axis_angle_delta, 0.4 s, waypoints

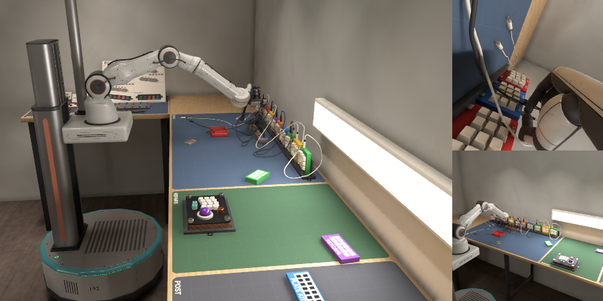R 929 264 120, 91 34 -23, -34 94 4, 0, tips 23 54 156, 26 75 158, 9 64 89, -15 61 79, -32 60 72. Base. Camera 420 -1954 659, 12 93 -35, 99 -12 1

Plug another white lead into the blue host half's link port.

position: 0.1 0.1 0.2; rotation: 0.67 -0.74 -0.04 0.2; thumb: 0.6 3.0 -1.9; index: 0.7 -2.8 -2.1; middle: 0.0 -0.1 0.1; ring: 0.0 0.0 0.1; little: 0.1 -0.1 0.1
base: 0.0 0.0 0.0
